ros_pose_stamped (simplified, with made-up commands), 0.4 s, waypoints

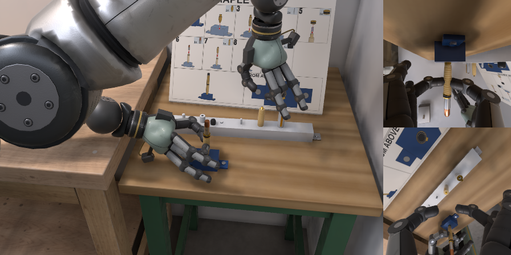R 430 -569 941, 0 0 -100, -83 -56 0, 29, tips 0 -24 129, 23 102 129, 0 22 131, -23 95 136. L 340 -440 881, -6 -93 -37, 99 -10 9, 7, tips 0 14 128, 23 -77 145, 0 -11 131, -23 -77 145. Base. Camera -276 -383 1405, 79 -3 -61, -6 -100 -4
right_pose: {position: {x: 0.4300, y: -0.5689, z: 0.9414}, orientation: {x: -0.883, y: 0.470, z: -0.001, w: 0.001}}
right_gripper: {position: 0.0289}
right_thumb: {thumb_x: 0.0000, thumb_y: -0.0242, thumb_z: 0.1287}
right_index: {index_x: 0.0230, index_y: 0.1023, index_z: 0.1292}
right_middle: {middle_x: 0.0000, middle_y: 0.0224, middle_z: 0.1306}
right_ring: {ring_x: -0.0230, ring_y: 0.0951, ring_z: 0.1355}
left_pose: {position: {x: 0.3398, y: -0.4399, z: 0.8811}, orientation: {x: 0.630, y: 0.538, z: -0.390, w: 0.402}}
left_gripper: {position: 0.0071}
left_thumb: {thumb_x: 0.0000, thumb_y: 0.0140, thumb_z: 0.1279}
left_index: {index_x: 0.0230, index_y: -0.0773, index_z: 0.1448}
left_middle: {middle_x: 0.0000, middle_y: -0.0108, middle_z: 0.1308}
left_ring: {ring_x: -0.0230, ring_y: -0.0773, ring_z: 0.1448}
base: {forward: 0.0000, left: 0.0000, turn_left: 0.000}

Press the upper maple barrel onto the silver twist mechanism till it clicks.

right_pose: {position: {x: 0.4370, y: -0.5789, z: 0.9252}, orientation: {x: -0.895, y: 0.446, z: -0.004, w: 0.002}}
right_gripper: {position: 0.0291}
right_thumb: {thumb_x: 0.0000, thumb_y: -0.0241, thumb_z: 0.1287}
right_index: {index_x: 0.0230, index_y: 0.1019, index_z: 0.1296}
right_ring: {ring_x: -0.0230, ring_y: 0.1010, ring_z: 0.1304}
left_pose: {position: {x: 0.3408, y: -0.4394, z: 0.8809}, orientation: {x: 0.629, y: 0.536, z: -0.391, w: 0.405}}
left_gripper: {position: 0.0000}
left_thumb: {thumb_x: 0.0000, thumb_y: -0.0010, thumb_z: 0.1179}
left_index: {index_x: 0.0230, index_y: -0.0774, index_z: 0.1447}
left_middle: {middle_x: 0.0000, middle_y: 0.0175, middle_z: 0.1075}
left_ring: {ring_x: -0.0230, ring_y: -0.0774, ring_z: 0.1447}
base: {forward: -0.0005, left: -0.0003, turn_left: 0.000}
